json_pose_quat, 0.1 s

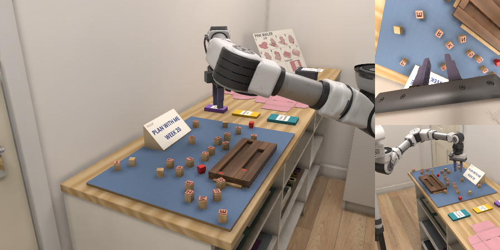R 713 -149 146, 0 0 -100, -68 74 0, 31. Base. Camera 286 883 498, 44 -82 -36, -89 -46 -2
{"arm": {"position": [0.713, -0.149, 0.146], "rotation": [0.001, -0.362, 0.932, 0.002], "gripper": 0.031}, "base": [0.000, 0.000, 0.000]}

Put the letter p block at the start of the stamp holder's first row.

{"arm": {"position": [0.739, -0.165, 0.131], "rotation": [0.000, -0.419, 0.908, 0.002]}}
